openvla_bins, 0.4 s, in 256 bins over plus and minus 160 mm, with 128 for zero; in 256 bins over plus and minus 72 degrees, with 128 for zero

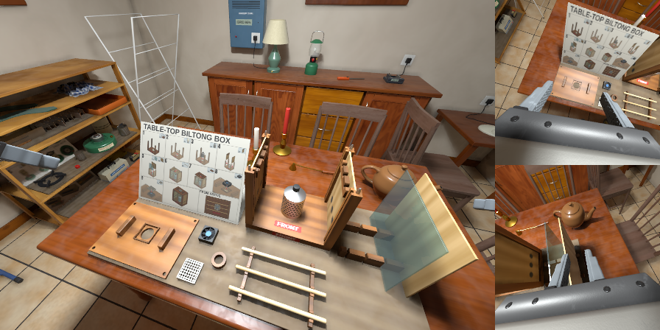R 480 83 366, 25 12 96, 94 22 -27, 29. L -383 -11 325, 13 26 96, 98 14 -17, 90. Base. Camera 608, 0 -76 -65

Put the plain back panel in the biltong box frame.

128 129 128 128 128 128 67 128 128 128 128 128 128 208 128 128 129
